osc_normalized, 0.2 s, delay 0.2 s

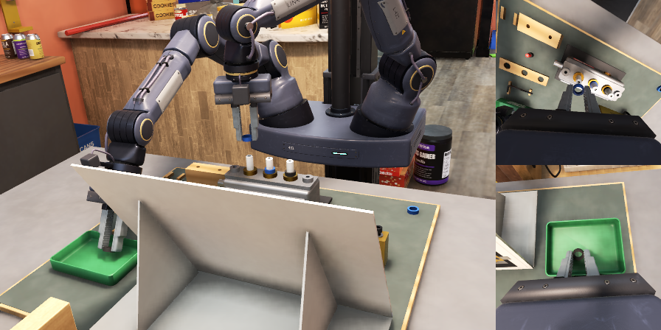R 780 -200 42, 53 3 -85, 4 -100 0, 21. L 503 -39 176, 0 0 -100, -35 94 0, 21. Base. Camera 1363 422 542, -80 -43 -41, -44 89 -8

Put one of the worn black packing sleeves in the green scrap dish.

[0.003, 0.004, -0.003, 0.000, 0.000, 0.000, 1.00, 0.000, 0.000, 0.000, 0.000, 0.000, 0.000, 1.00, 0.000, 0.000, 0.000]
